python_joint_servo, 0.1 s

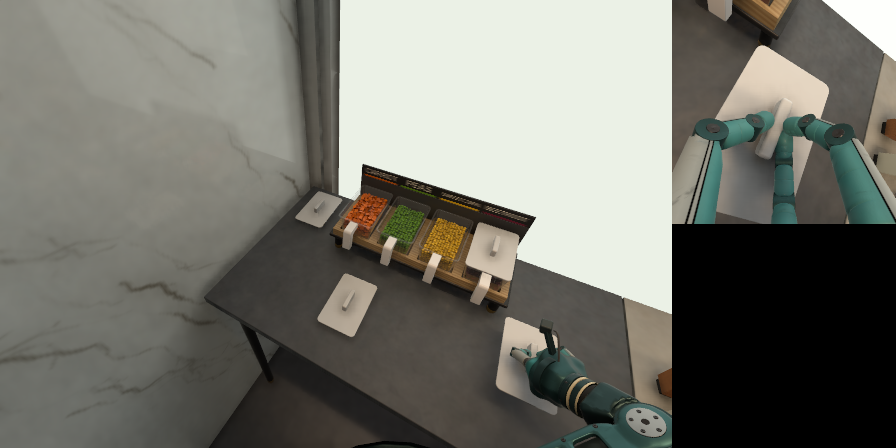R joints 43 22 94 59 -109 54, 530 -209 1006, 67 1 -74, 2 -100 1, 8, tips 0 -20 152, 7 4 150, -7 4 149. Torso joints 766. Base. Camera 101 39 1663, 62 35 -71, 49 -87 0
arm.servo_j([0.757, 0.379, 1.643, 1.038, -1.903, 0.943])
arm.gripper.move(0.008)
arm.move_thumb(0.000, -0.020, 0.152)
arm.move_index(0.007, 0.004, 0.150)
arm.move_middle(-0.007, 0.004, 0.149)
torso.move(0.766)
base.move(0.000, 0.000, 0.000)

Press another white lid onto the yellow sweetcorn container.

arm.servo_j([0.657, 0.470, 1.698, 1.070, -1.905, 1.112])
arm.gripper.move(0.023)
arm.move_thumb(0.001, 0.014, 0.130)
arm.move_index(-0.020, -0.019, 0.122)
arm.move_middle(0.015, -0.012, 0.130)
